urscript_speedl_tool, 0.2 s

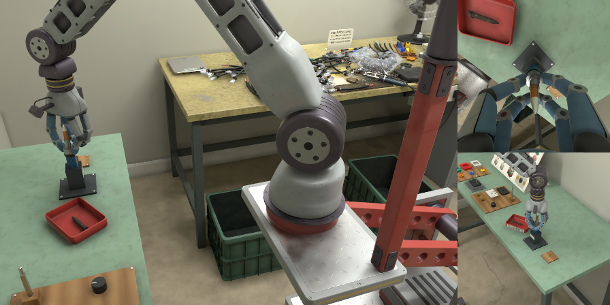R -381 494 844, -1 100 0, -90 -1 43, 17, tips 17 -16 145, 18 18 146, -18 4 146, -18 -5 145. Camera 613, 0 52 85, 100 0 0

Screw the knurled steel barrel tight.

speedl(in_tool([0.007, -0.033, 0.001, -0.01, -0.01, 1.96]), a=5)
rq_move(250)
set_thumb([0.000, 0.000, 0.000])
set_index([0.000, 0.000, 0.000])
set_middle([0.000, 0.000, 0.000])
set_ring([0.000, 0.000, 0.000])
